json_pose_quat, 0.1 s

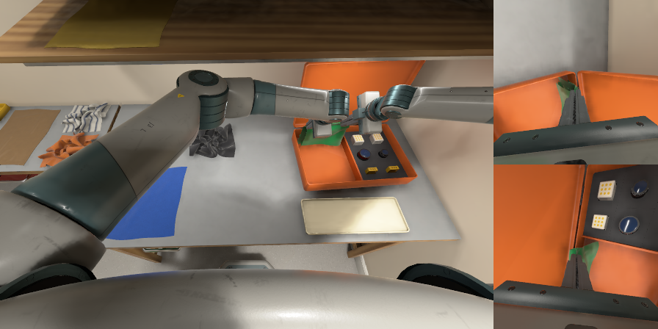R 681 -384 942, 52 8 -85, -85 -6 -52, 2. L 670 -248 940, 52 -6 -85, 85 7 52, 2. Base. Head 0 58. Camera 125 -4 1536, 53 0 -85, 0 -100 0
{"right": {"position": [0.681, -0.384, 0.942], "rotation": [0.212, -0.709, 0.651, -0.170], "gripper": 0.002}, "left": {"position": [0.670, -0.248, 0.940], "rotation": [0.219, 0.663, 0.697, 0.164], "gripper": 0.002}, "base": [0.000, 0.000, 0.000], "head": [0.000, 1.014]}

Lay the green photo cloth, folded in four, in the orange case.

{"right": {"position": [0.666, -0.385, 0.928], "rotation": [0.200, -0.712, 0.653, -0.163], "gripper": 0.000}, "left": {"position": [0.655, -0.249, 0.927], "rotation": [0.209, 0.666, 0.699, 0.156], "gripper": 0.001}, "head": [-0.003, 1.013]}
